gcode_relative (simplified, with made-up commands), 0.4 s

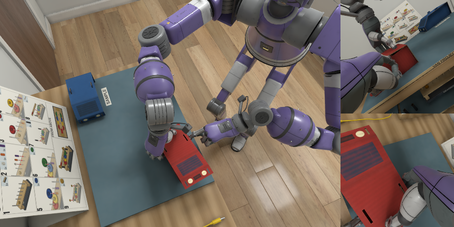R 586 -81 873, -50 1 -87, 87 0 -50, 69, tips 13 4 124, 21 87 125, 4 88 126, -13 88 122. L 486 6 831, 31 -22 -93, -75 54 -38, 0, tips 33 -78 95, 28 -109 121, 5 -40 64, -10 -37 59. Base. Camera 825 125 1671, -37 -30 -88, -60 80 -2

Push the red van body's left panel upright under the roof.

T1 G91 G1 X0.4 Y-5.7 Z1.3 A-0.4 B-7.0 C-8.0 S53.1
T1 M100 (thumb) 1.0 1.0 1.0
T1 M100 (index) -0.5 3.1 0.0
T2 G91 G1 X-2.7 Y1.4 Z-0.6
